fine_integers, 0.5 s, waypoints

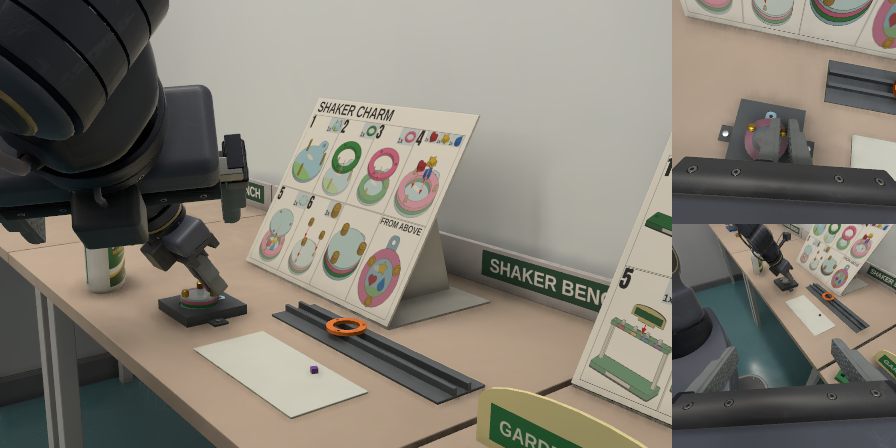R 278 -92 266, 25 82 -51, 96 -25 8, 110. L 465 417 45, 56 19 -81, 32 -95 -1, 9. Camera 200 -570 370, 40 89 -23, 91 -41 1
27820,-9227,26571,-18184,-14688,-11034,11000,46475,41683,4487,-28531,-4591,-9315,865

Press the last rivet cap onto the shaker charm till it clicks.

27862,-9186,26585,-18180,-14685,-11040,11000,46495,41649,4411,-28621,-4638,-9254,2365
